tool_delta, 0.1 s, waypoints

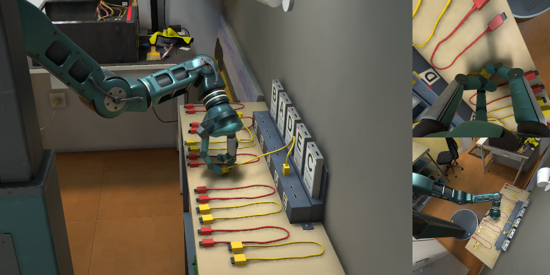R 46 661 1056, 10 98 -18, -50 20 84, 22, tips 0 22 125, 16 9 152, -15 9 151. Base. Camera 688, 0 48 88, 100 0 0

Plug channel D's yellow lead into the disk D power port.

R500500500500500500485t500500499i478487486m522488486 B500500500
